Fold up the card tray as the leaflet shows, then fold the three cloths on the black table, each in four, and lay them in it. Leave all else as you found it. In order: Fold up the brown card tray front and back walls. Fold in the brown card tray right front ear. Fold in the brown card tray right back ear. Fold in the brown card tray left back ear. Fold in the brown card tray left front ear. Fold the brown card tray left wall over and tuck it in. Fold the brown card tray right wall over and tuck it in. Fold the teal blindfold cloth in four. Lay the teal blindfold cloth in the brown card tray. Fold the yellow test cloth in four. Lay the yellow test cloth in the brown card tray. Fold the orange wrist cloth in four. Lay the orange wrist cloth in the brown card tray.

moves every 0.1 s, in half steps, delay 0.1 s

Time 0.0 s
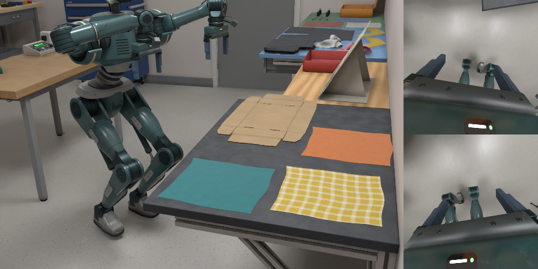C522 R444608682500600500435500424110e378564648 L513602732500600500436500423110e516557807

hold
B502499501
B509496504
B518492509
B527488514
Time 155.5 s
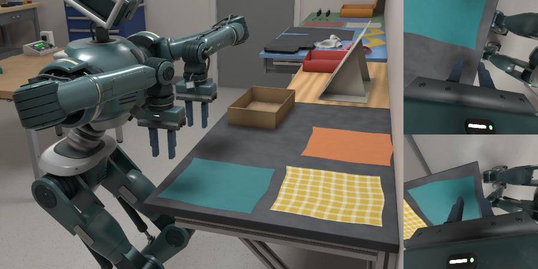C522 R473617509500600500407500537034e421563454 L493617562500600500407500537034e526559629

hold
hold
R502522500 L502522498
R504544498 L504544494
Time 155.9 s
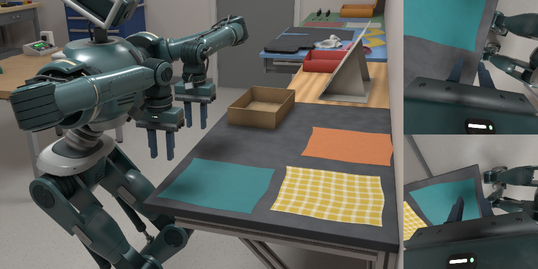C522 R472617508500600500407500537034e421563453 L493617560500600500407500537034e525559628

R504556496 L504554492
R504554496 L504552492
R506554498 L504552492
R506554498500498498500 L504552492
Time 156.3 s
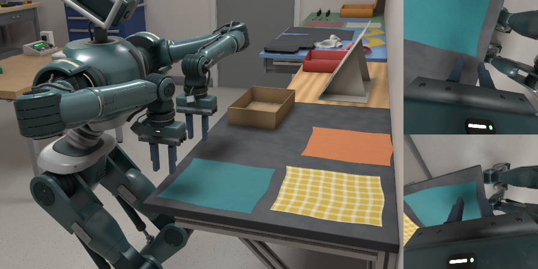C522 R473627507499600500407499537034e422567452 L493627559500600500407500537034e526565626

R506554498 L504554492
R504550498e508514500 L504552492
R504538498 L502538496
R502526498 L500524500
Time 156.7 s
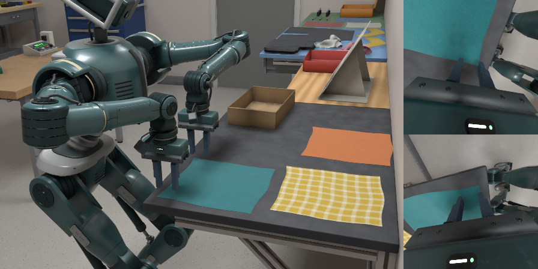C522 R474639507500600500407500536034e424571452 L494638557500600500407500537034e527571623

R500514500 L500512500
R500508500 L500508500
R500504500 L500506500
R500504500 L500506500e500496500
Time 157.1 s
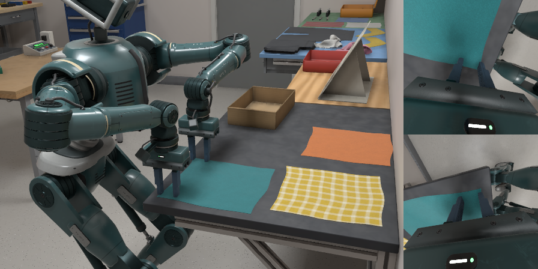C522 R474643506500600500407500536034e425572452 L495642557500600500407500537034e527573623

R500504500
hold
hold
R502504500500500500495 L502502498500500502495
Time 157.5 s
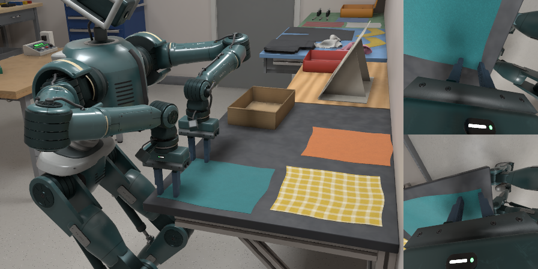C522 R474643506500600500407500536034e425573452 L494642557500600500407500537034e527572623

R506502498 L506504498
R508502498500500500494 L506504498500500500494
R506504498 L506504498500500500494
R506502498 L506504498
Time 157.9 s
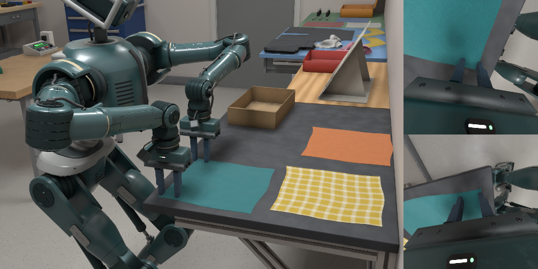C522 R475643506500600500407500536033e425573452 L495642556500600500407500537024e527573623

R506502498500500500494 L508504498500500500494
R506504496 L508504498
R506502496500500500494 L506504498500500500494
R506502496 L508504498
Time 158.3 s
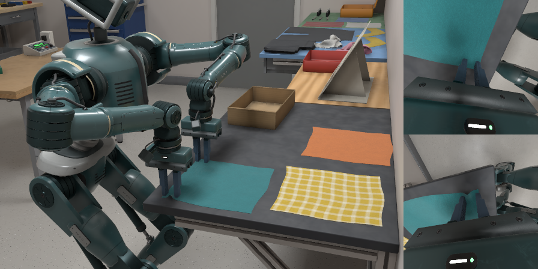C522 R476643506500600500407500536019e426573452 L496642556500600500407500537014e527573623

R506504498500500500494 L508504498500498500496
R506502498
R506502498500500500496 L506504498500500500497
R506504496 L508504498
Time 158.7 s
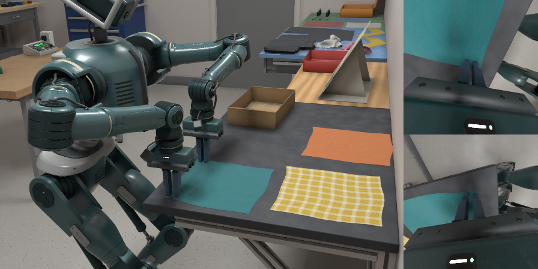C522 R477643505500600500407500536007e426573452 L497642555500600499407500536003e527573623

R506504498500500500497 L506504500
R504502498 L504504500
hold
hold
R500504498500502500497
